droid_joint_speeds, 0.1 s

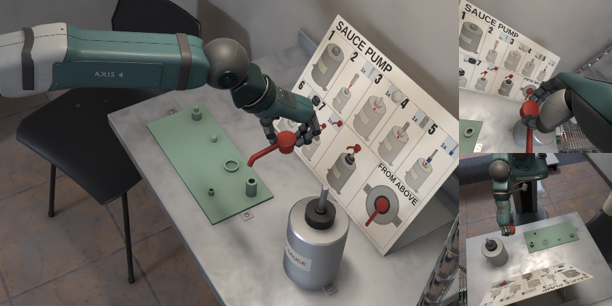R joints 9 29 73 41 9, 723 -89 261, 3 10 -100, 96 -29 0, 28, tips 16 25 124, 24 68 125, 7 68 125. Torso joints 581. Camera 353 -771 1075, 24 62 -74, 94 -35 0

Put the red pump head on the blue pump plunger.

[0.29, 0.31, -0.76, 0.46, -0.01, 0.86, 0.000, 0.000, 0.000, 0.000, 0.000, 0.000, 0.000, 0.000, 0.000, 0.000]
